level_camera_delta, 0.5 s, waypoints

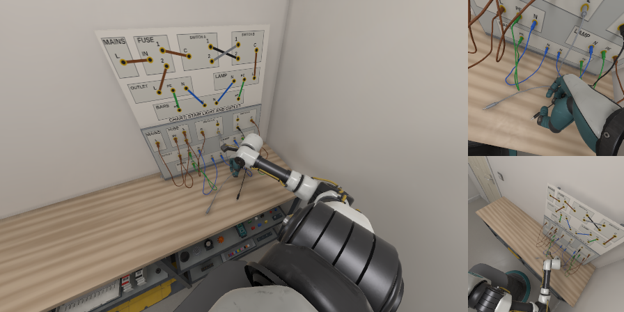R -7 588 499, -17 92 -34, -27 29 92, 11, tips 17 28 106, 18 66 108, 6 43 74, -10 40 66, -21 39 59. Base. Head -44 43. Camera 750, 0 68 73, 100 0 0

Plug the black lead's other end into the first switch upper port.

R520580463497435534501t500500500i500500500m500500500r500500500l500500500 B500500500
